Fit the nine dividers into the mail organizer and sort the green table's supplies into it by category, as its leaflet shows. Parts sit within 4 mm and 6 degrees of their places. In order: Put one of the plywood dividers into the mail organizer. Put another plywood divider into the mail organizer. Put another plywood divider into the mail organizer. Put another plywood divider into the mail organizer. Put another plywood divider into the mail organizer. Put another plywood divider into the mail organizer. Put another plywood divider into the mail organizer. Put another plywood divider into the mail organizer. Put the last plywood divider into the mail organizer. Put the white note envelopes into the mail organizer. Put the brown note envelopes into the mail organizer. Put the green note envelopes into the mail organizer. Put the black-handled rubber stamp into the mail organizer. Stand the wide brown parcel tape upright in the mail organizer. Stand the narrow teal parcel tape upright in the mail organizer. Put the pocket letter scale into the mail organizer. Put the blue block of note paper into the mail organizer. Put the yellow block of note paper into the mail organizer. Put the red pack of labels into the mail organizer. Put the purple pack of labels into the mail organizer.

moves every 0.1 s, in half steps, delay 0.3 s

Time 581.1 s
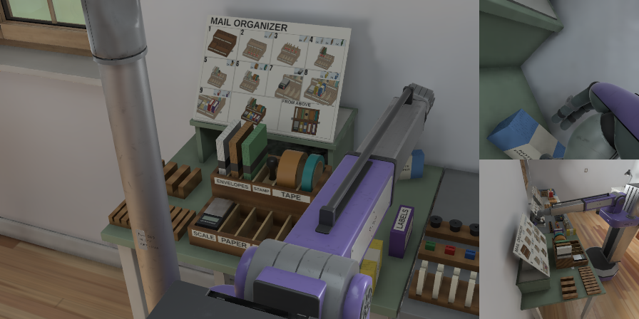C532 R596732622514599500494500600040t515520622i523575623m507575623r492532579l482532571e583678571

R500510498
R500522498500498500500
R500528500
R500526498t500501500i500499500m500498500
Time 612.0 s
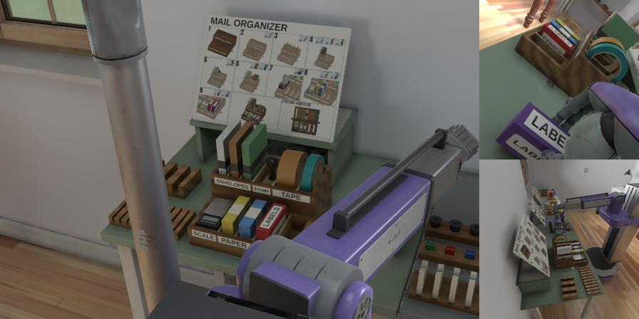C532 R574729548501600500409501540029t515525622i523570623m506569623r492529569l483531559e585675520

R407460479502502504500
R405468487502500506500r500500497
R402472497
R400480505502500506500
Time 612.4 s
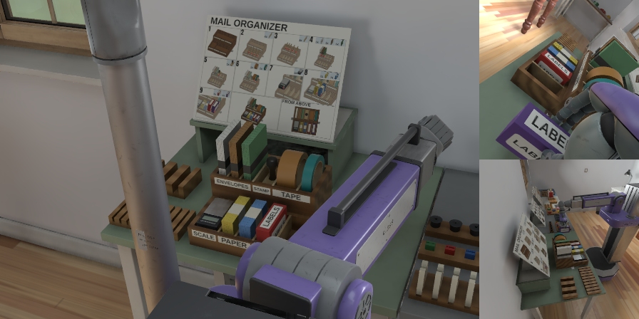C532 R555719542499600501409499541029t515525622i523570623m506569623r492528566l483531557e569667512

R399486511502500506500
R403496521502500506500
R406506527
R427516526502500504500
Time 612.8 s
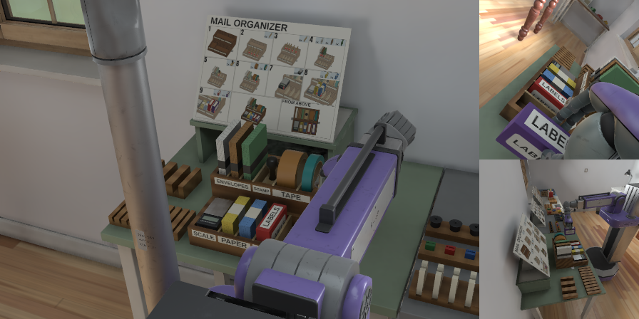C532 R533715543496600502409495541029t515525622i523570623m506569623r492528564l483531556e552664511

R445524523t501522492
R469528516
R487526509
R498516502
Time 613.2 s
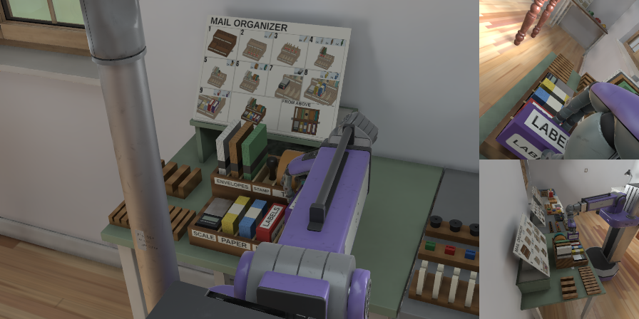C532 R517718549494600502409493541029t515525622i523570623m506569623r492528564l483531556e540668515

hold
hold
hold
hold
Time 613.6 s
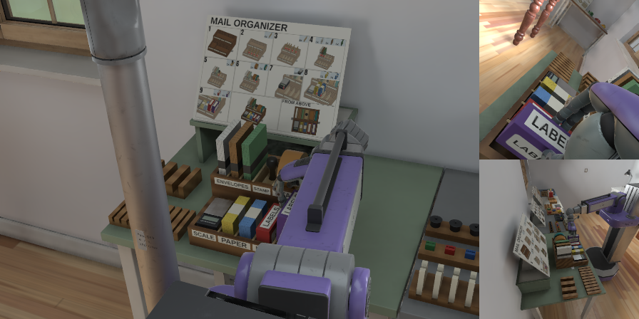C532 R515722550493600503409493541029t515525622i523570623m506570623r492528564l483531556e538671517

hold
R502498498
hold
R502498498
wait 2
R502512498502500500500
R502524498
R502530498502500500500
R502530498
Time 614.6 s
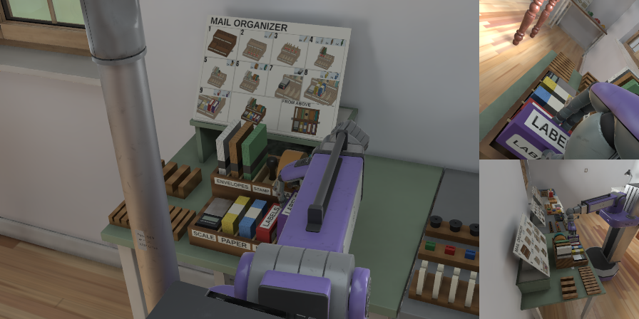C532 R515723550493600503409492541029t515525622i523570623m506570623r492528564l483531556e539672516

R500532498
R500530498
R500526498
R502518498
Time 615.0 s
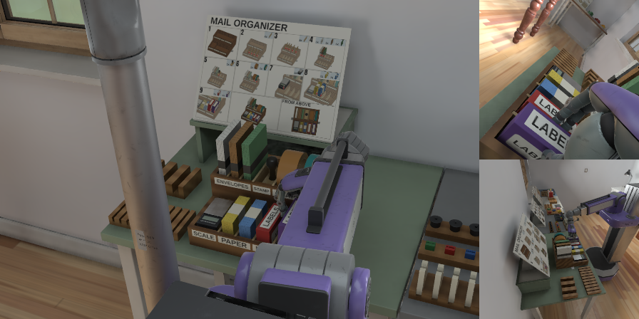C532 R515730550493600504409492541029t515525622i523570623m506570623r492528564l483531556e539678516

R502508498
hold
R500498498
hold
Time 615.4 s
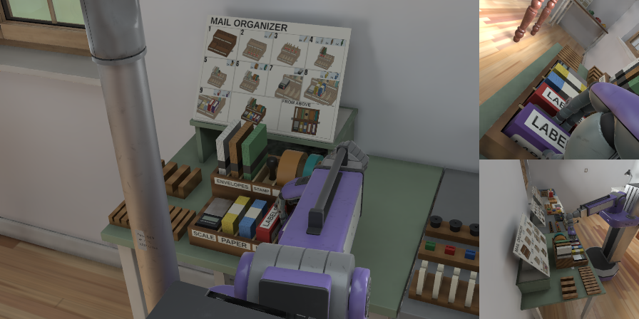C532 R515735550493600504409492541029t515525622i523570623m506570623r492528564l483531556e539682516

Rt501517495i500493498m500489496
Rt500506499i500498500m500496499r500500499
Rt500499500i500501500m500501500r500500499
Rr499500500
Ri500501500m500501500r499500500
Rt500499500r500500499
R502494498t500497500i500503500m500503500r500500499
R502480498t500495500i500504500m500504500
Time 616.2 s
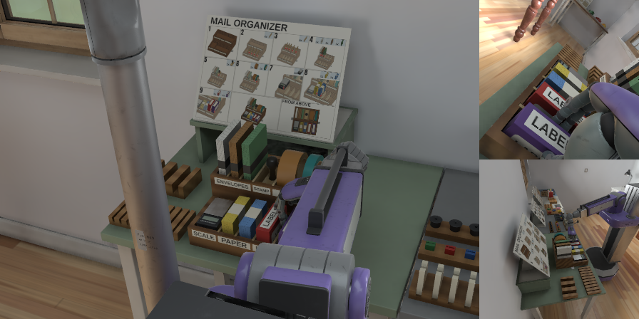C532 R515735550493600504409492541033t515523622i524572623m507572623r492528564l483531557e539682516

R500464498t500499500i500501500m500501500
R496444500t500497500i500503500m500503499r500500503l500500502
R492426502t500495500i500506500m500506499r500501506l500500508
R486410505t500491500i500510500m500509500l500500506
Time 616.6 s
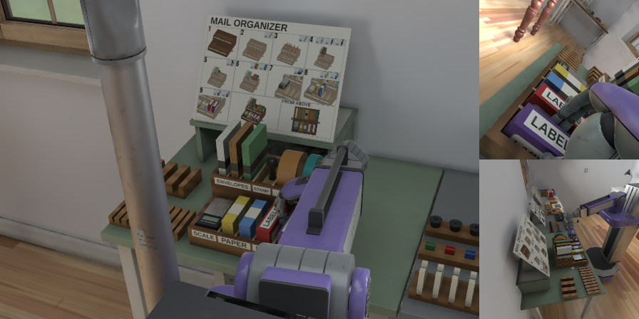C532 R515732550493600504409492541040t515520622i524575623m507575624r492528564l483531557e539679516

R479400509t500492500i500508500m500508500r499502508l500501509
R479406509i500504500
R482420507m500502500r499502505l500501505
R486440505
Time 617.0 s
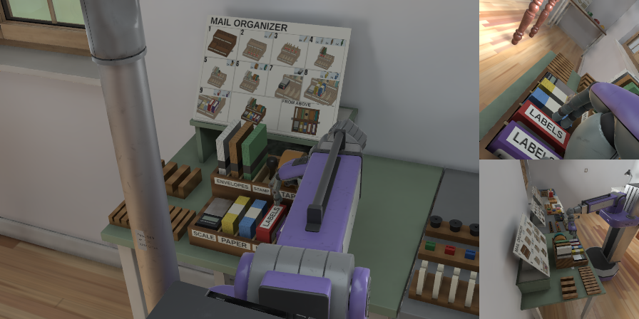C532 R513716551494600504409492541054t515514622i524583623m507582623r492529571l482531563e536664517

R490458503r500501501l500501502
R496478502r500500501l500501502
Rl500501502
hold
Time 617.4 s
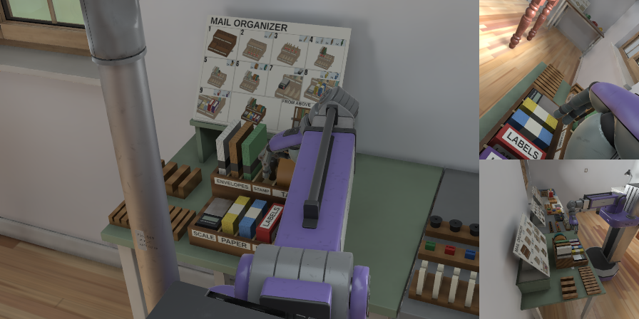C532 R509701553494600504409492541060t515510622i524585623m507585623r491531577l482531568e533653518

hold
hold
hold
hold
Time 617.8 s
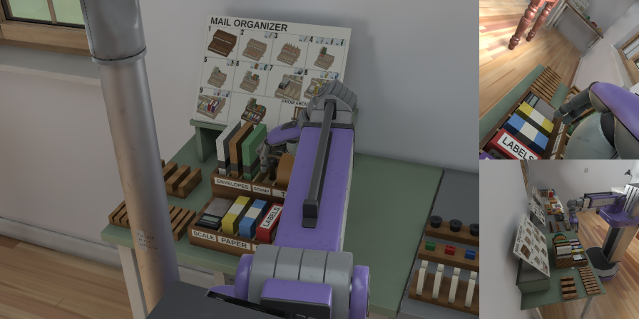C532 R508699553493600504409492541060t515510622i524585623m507585623r491531579l482532570e533653518

R500498498
hold
hold
hold
